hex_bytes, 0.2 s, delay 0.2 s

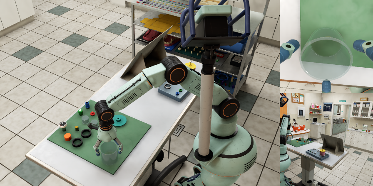R -155 1133 928, 1 100 1, 80 -1 60, 103, tips 0 -60 147, 51 30 147, -51 30 146. Base. Camera 1225, 0 64 76, 100 0 0

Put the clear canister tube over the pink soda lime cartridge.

80080080080080080054280084C8007CA7D78008437D7800800800800
